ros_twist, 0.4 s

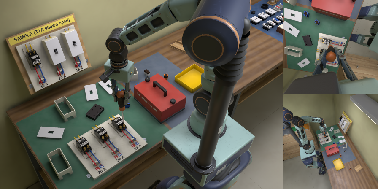R 323 192 1025, 0 0 -100, -88 -48 0, 32. Base. Camera -399 664 1920, 55 -44 -71, -62 -79 1

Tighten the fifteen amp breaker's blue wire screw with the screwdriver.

twist: {linear: {x: -0.009, y: -0.006, z: 0.000}, angular: {x: 0.02, y: 0.01, z: 2.20}}
gripper: {position: 0.000}
cmd_vel: {linear: {x: 0.000, y: 0.000}, angular: {z: 0.000}}
